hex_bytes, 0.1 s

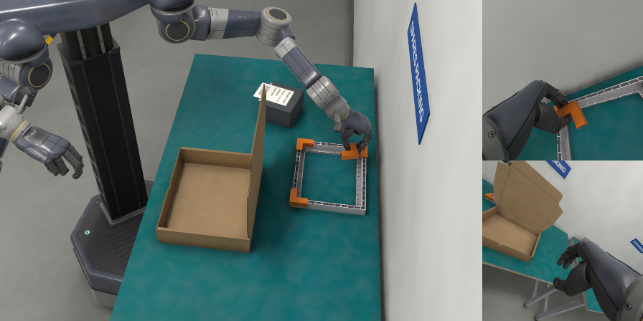R -410 1012 910, 25 97 -9, 91 -26 -33, 27, tips 15 26 124, 23 67 125, 6 68 125, -10 40 66, -21 39 60. L 329 1209 1180, -1 100 0, -99 -1 -10, 14, tips 15 -31 124, 23 -60 126, 6 -60 126, -10 -42 56, -22 -42 51. Base. Camera 1295, 0 73 68, 100 0 0

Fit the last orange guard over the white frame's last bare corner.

800800800800800800B998008008008008008008008008008008008008008008009247EE80E8007F286AFFD800800800800800800800800800800800800800800800800800800
